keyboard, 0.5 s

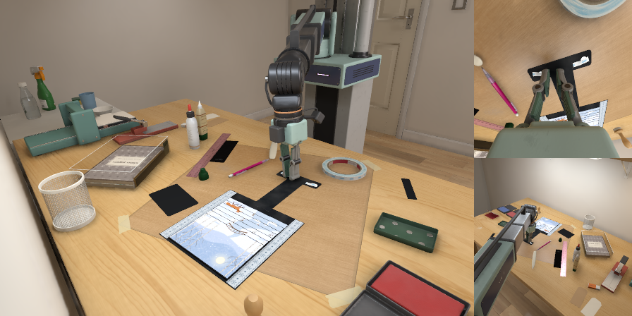R 114 363 646, 6 100 -7, 55 -9 -83, 12. Camera 382, -2 44 90, 100 5 0

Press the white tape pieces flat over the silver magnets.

> f3
